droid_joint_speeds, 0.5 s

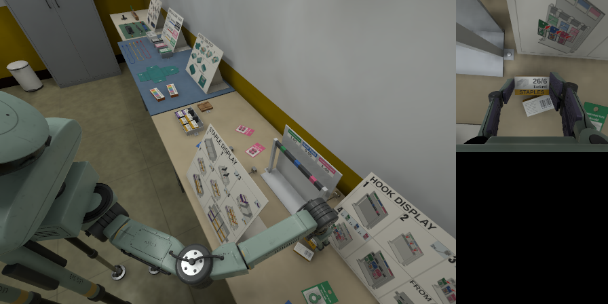R joints 38 96 -83 56 -88 85 -7, 934 -88 45, 22 10 -97, 42 -91 0, 64. Torso joints 618. Base. Camera 601 -372 847, 6 68 -73, 99 -11 -2

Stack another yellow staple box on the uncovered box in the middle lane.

[0.09, 0.33, 0.15, 0.23, 0.11, 0.22, -0.03, 0.54, 0.000, 0.000, 0.000, 0.000]
